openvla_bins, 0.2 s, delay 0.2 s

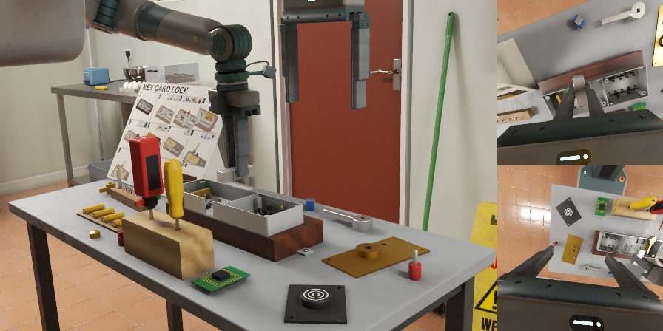R 121 -109 924, 5 97 24, -67 -15 73, 128. L -23 7 1203, 6 97 25, 55 18 -82, 26. Base. Camera 417, -5 -97 -24

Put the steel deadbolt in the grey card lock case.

128 128 128 128 128 128 255 123 136 123 128 125 127 35 128 128 128
